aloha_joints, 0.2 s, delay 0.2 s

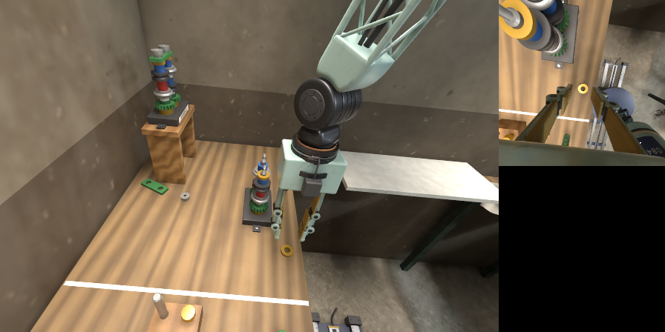R joints -17 31 130 7 21 39, 555 174 85, -5 3 -100, -48 -87 0, 52. Torso joints 143. Base. Camera 301 462 566, 68 -39 -62, -44 -89 8
[-0.294, 0.543, 2.273, 0.119, 0.370, 0.688, 0.29, 0.143, 0.000, 0.000, 0.000]

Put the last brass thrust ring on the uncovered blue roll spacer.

[-0.292, 0.564, 2.294, 0.158, 0.334, 0.647, 0.29, 0.143, 0.000, 0.000, 0.000]
